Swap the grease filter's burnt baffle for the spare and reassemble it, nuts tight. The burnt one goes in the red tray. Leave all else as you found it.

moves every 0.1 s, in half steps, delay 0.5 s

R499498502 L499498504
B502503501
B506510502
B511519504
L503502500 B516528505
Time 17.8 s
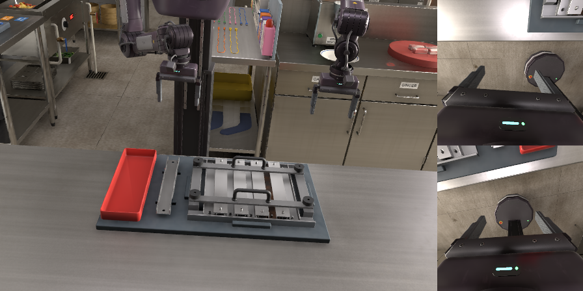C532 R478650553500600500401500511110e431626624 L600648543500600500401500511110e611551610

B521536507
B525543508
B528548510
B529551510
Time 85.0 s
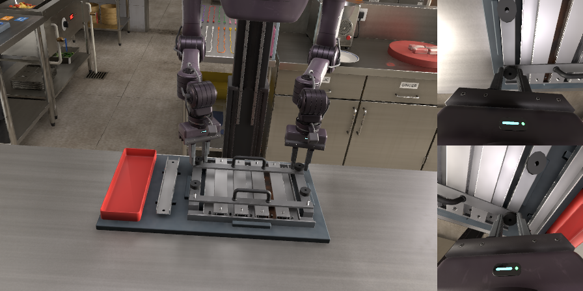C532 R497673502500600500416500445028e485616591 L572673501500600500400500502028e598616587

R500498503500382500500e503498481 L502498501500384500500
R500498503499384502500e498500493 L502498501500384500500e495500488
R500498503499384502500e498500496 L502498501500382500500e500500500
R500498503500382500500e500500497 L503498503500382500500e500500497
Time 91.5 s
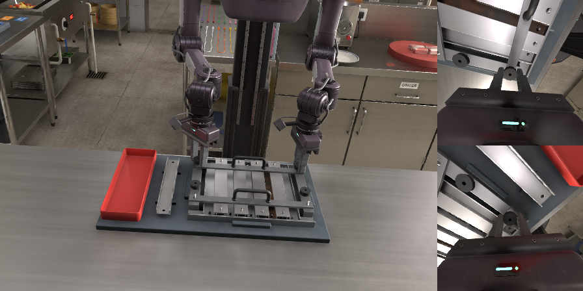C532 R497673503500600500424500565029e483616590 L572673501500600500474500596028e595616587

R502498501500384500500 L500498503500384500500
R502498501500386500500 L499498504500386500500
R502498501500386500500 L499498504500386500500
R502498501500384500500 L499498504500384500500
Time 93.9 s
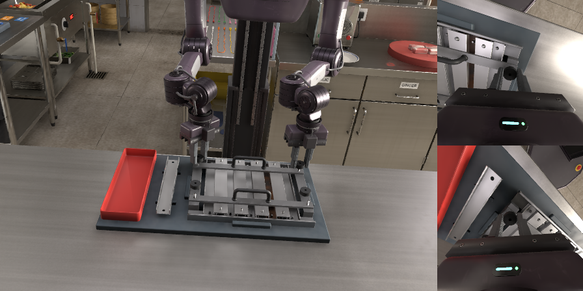C532 R497671502500600500572500569029e490615582 L572671501500600500599500516028e598615577

R497500466500604500500 L500500469500606500500
R497512453500606500500 L500512456500604500500
R497524456500606500500 L499524455500604500500
R498528465499604502500 L499528463499604502500
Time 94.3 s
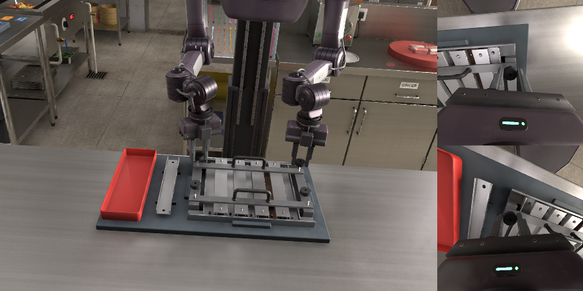C532 R497669502500600500591500541029e492615584 L572669501500600500599500483028e600615578

R500526482499604502500 L501524483499604502500
R501518496499598502500 L503518497497598500500
R500508503499560502500 L502510504497562500500
hold
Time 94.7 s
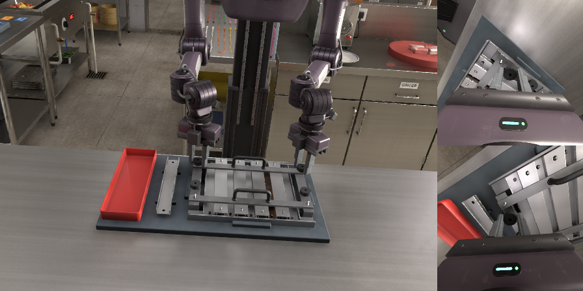C532 R497669495501600501593500463029e489615581 L572669494500600501556500417028e597615577

R500500503500502500500
R500500500
hold
hold
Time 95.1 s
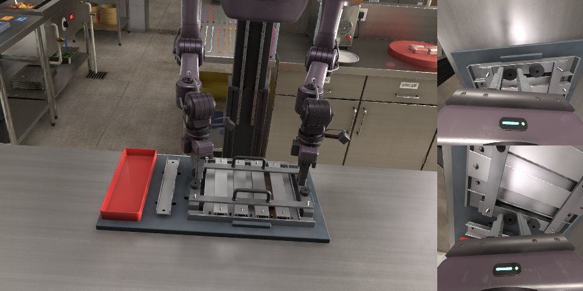C532 R496675490500600501539500408029e485615579 L572675489500600500481500402028e593615576

R500498503498500499515 L500498503500500500516
hold
hold
hold
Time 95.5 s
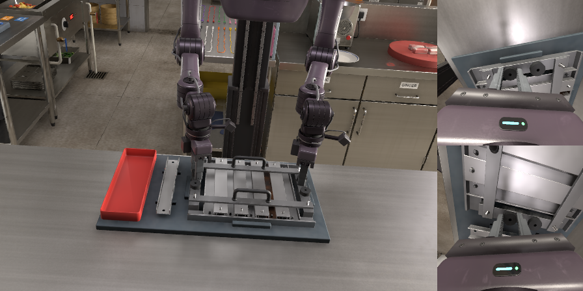C532 R496675490500600500531500405029e485615579 L572675489500600499472499404028e593615577

hold
hold
R502490504 L502496501
R503474503 L504490501
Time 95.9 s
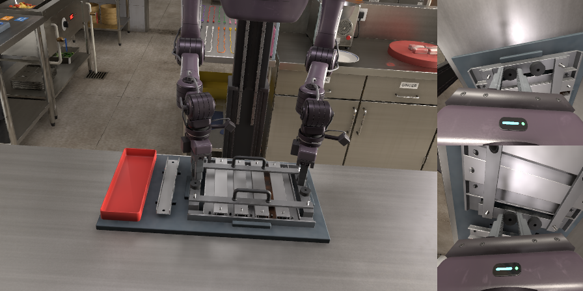C532 R496675490500600500531500405029e485615579 L572675489500600500472500404035e593615577

R515458507500504500500 L510482500500496500500
R535448514500508500500 L520476501500492500500
R562452523502514501500 L533470501500488500500
R585470529502522501500 L544468503500484500500
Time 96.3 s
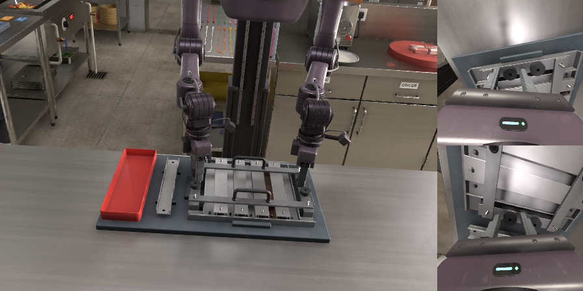C532 R496675490500600500531500405044e485615579 L572675489500600500472500404044e593615577

R600488533500526500500 L553468502500482500500
R603498536500526500500 L554470501500480500500
R595510532500524500500 L548474501500482500500
R581526528500520500500 L540480502500484500500
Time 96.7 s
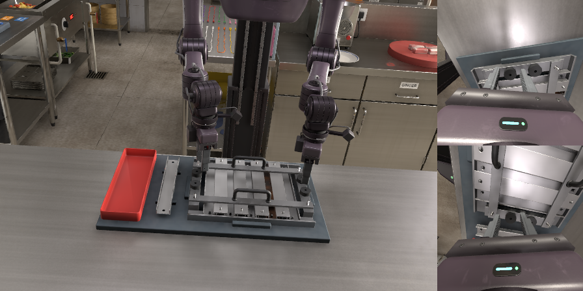C532 R502666492500600500526500404044e488615581 L575671489500600500476500403044e594615577

R557536522500514500500 L530484501500488500500
R529538511500508497500 L522488502501492498500
R509528505 L512492502
L503496503500498500500
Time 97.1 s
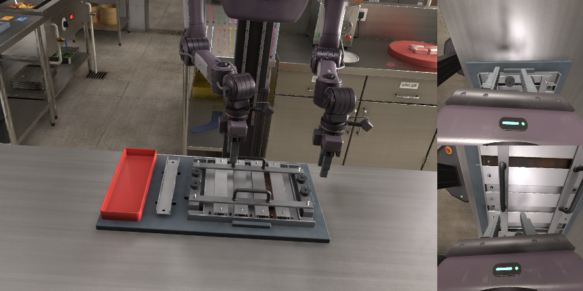C532 R524664499500600500508500400044e489615582 L587665488500600500490500401044e598615578

L499498502
hold
hold
hold
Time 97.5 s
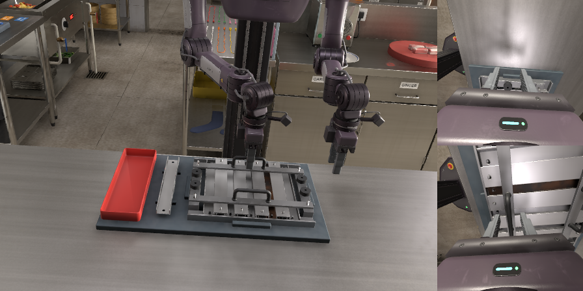C532 R535672502500600500498500400044e490615581 L593662488500600500498500400044e600615578

hold
hold
L499498502
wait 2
R499500502500500500460
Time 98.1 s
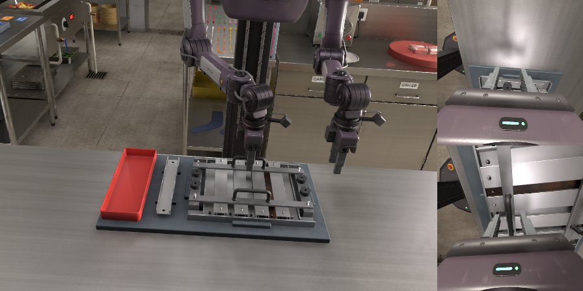C532 R535672502500600500498500400044e490615581 L593662488500600500499500400044e600615577

R499500502500500500460
R499498502500500500460
hold
hold
R499500502500500500467
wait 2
Le492500501
